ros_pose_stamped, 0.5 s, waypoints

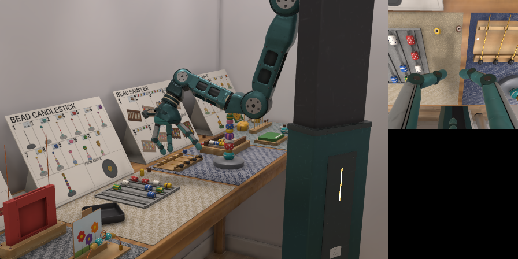R 341 273 100, -6 -4 -100, -1 -100 4, 91, tips 0 -23 152, 20 12 153, -100 58 134. Base. Camera -1124 1095 560, 83 -52 -23, -53 -85 1
pose: {position: {x: 0.3411, y: 0.2730, z: 0.1003}, orientation: {x: 0.999, y: -0.008, z: -0.028, w: 0.020}}
gripper: {position: 0.0909}
thumb: {thumb_x: 0.0000, thumb_y: -0.0231, thumb_z: 0.1523}
index: {index_x: 0.0200, index_y: 0.0115, index_z: 0.1530}
middle: {middle_x: -0.0997, middle_y: 0.0575, middle_z: 0.1337}
base: {forward: 0.0000, left: 0.0000, turn_left: 0.000}

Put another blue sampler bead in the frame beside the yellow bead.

pose: {position: {x: 0.1981, y: 0.3975, z: 0.0756}, orientation: {x: 0.999, y: -0.008, z: -0.029, w: 0.014}}
gripper: {position: 0.0910}
thumb: {thumb_x: 0.0000, thumb_y: -0.0237, thumb_z: 0.1515}
index: {index_x: 0.0195, index_y: 0.0115, index_z: 0.1529}
middle: {middle_x: -0.0998, middle_y: 0.0578, middle_z: 0.1335}
base: {forward: -0.0001, left: 0.0000, turn_left: 0.000}
